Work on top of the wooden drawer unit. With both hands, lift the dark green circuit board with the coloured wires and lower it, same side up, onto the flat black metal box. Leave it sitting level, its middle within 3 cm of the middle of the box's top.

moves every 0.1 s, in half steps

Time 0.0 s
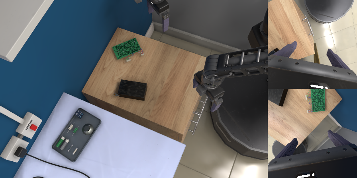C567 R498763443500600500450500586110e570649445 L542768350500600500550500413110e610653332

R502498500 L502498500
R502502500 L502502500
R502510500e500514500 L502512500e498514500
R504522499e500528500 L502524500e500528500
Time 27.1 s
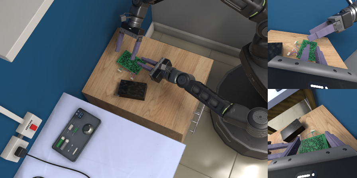C567 R455799420464565433422517560090e551712451 L474800412425532557560499580020e588759320

R500500502 L509500494500502500500
R497504503 L516502488
R497514503 L515512486
R497524503 L514526491
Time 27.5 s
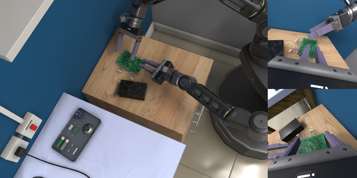C567 R454802421464565433422517560090e550714451 L476802410425532558561499579020e589760317

R498534502 L512536491498500500500
R500538500 L513538493
R502534500 L507534496
R504526499 L504526499500502502500
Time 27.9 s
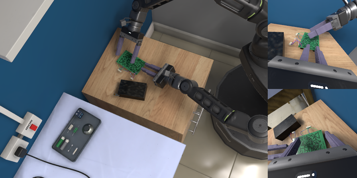C567 R453810421464565433422517560090e548719452 L478810409425533558561500579020e591767315

R505516497 L500518500
R509510494 L497512503500500500500
R511504493 L494504508
R511500493 L491498506
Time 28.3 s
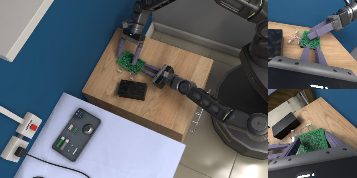C567 R455812420463565433422517560090e548720452 L476813410425533558561500579020e591769318

R511498493 L493496506
R511496493 L495498503
hold
L497498505
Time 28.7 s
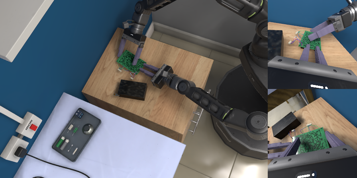C567 R455812420462565434422516560091e549718452 L476813410425533558561500579020e590768319

hold
hold
R508492490 L499494506
R508484490 L499486506
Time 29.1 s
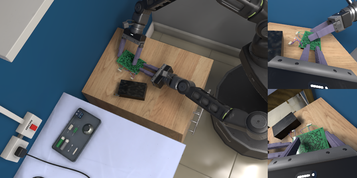C567 R455811420462565434422516560091e549718452 L475812410425533558561500579020e590768319

R508470492 L499472506
R508460492 L499462504
R503456497 L500456502
R502458500 L504458499
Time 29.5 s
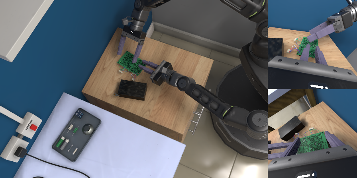C567 R456803419463565433422517560090e551713451 L475804411425533558561500579020e589762319

R502464502 L504464499
R502474500 L502474500
R502486500 L502486502
R502494500
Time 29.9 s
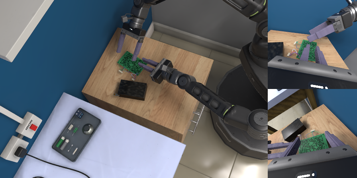C567 R456799419464565433422517560090e552711451 L475800411425533558561500579020e588758318

hold
hold
R498500500 L511500493
R497504503 L518504488
R497514503498502500500e491514496 L517514486
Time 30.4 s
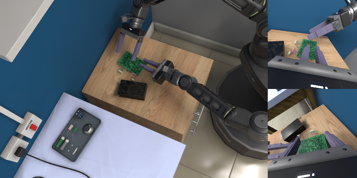C567 R455800419464565433422517560090e552712451 L477800410425533558561500579020e589759315

R498524502 L514524489
R498532498500500502500 L513534493
R498538500 L511538493
R500534500 L507534494502498500500
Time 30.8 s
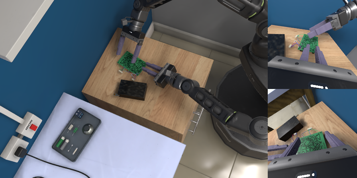C567 R455807420463564433422517560090e549716451 L479808408425533558561500579020e591766313

R504526499 L504526499
R505516497 L498520502
R509512494 L495512503
R511506493 L493504506
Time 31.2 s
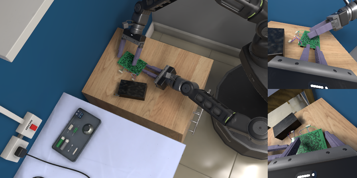C567 R455812419463564433422517560090e549718452 L479813409425533558561499579020e592770315

R511498493 L493498506
R511496493 L495496507
R511496493 L495498505
hold
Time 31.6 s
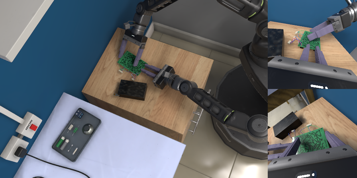C567 R457812419462565434422516561091e550716452 L477813409425533557561500579020e591770317

hold
hold
R508494492 L497492505
R508484492 L497484505
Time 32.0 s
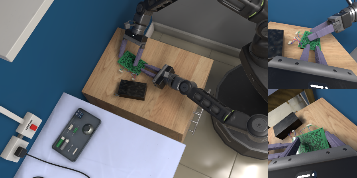C567 R457811419462565434422516561091e550716452 L477812409425533557561499579020e591769317

R508472492 L499472504
R509462494 L501462504
R504454499 L500456502
R504456499 L502458498
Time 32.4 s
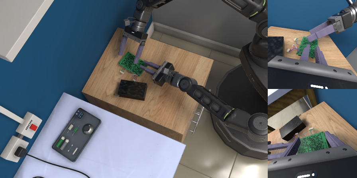C567 R458803418462564433422517560090e552712451 L477804410425533557561499580020e590763316

R502464500 L502466498
R502474500 L502474500
hold
L504494499
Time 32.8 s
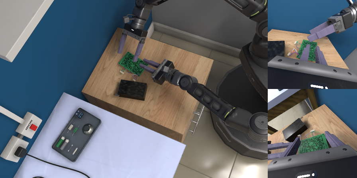C567 R458799418463564433422517560090e553709451 L477800410425533557561500580020e589759315

hold
R502496500
hold
hold
R498500500 L507500496
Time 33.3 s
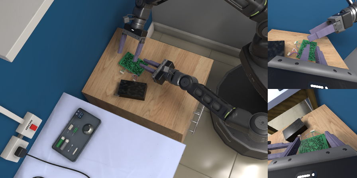C567 R458799418463564433422517560090e553709451 L477800410425533558561500579020e589759315

R497504503 L514504491
R497514503 L516514488498500502500
R497524503500500500500 L516526488
R496534501 L512534491
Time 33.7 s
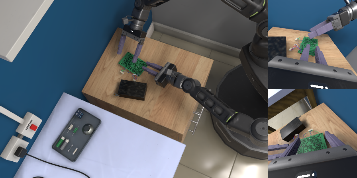C567 R456803419463564433422517560090e552712451 L480804407425532557561501580020e591764312

R500538498 L511538495
R502532500500500500500 L507534496
R504526499 L503526497
R505518497 L498518500
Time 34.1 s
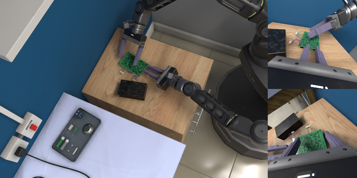C567 R456811418463564433422518560090e549717452 L481812407425532557561501579020e593770311

R507510494 L495512503
R511504493 L494504508
R513500493 L493498506
R511496493 L493496506
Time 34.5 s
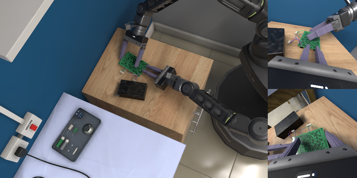C567 R458812417463565433422517560090e550716452 L479813408425532557561501579020e592771314

R511496493 L493496504
hold
R510500490
hold
hold
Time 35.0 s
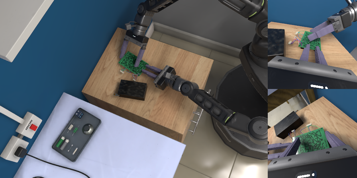C567 R458812418462565434422516561091e550715452 L479812408425532557561501579020e592770315

R510492490 L499494504
R510484490 L499486504
R510472490 L499474504
R508460492 L499464504
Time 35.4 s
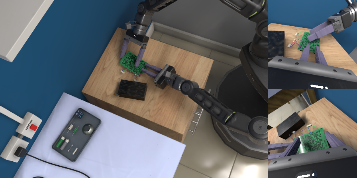C567 R459809417463565433422517560090e551713452 L478810409425532557561501579020e591768315

R502454500 L500456502
R502458500 L502456500
R502466500 L502464498
R502474500 L502474498
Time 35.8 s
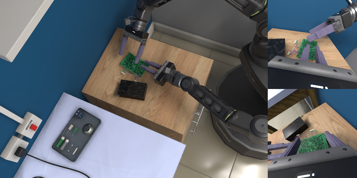C567 R459800417463565433422518560090e554709451 L478801409425532557561501580020e590761313

R502486500
R502494500 L502494502
hold
hold
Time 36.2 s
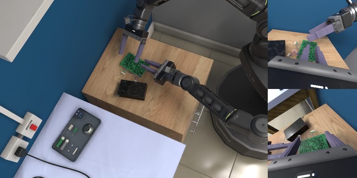C567 R459799416463565433422518560090e554708451 L478800409425532557561501579020e590760313

hold
Le498480502
Le494466508
Le494462510
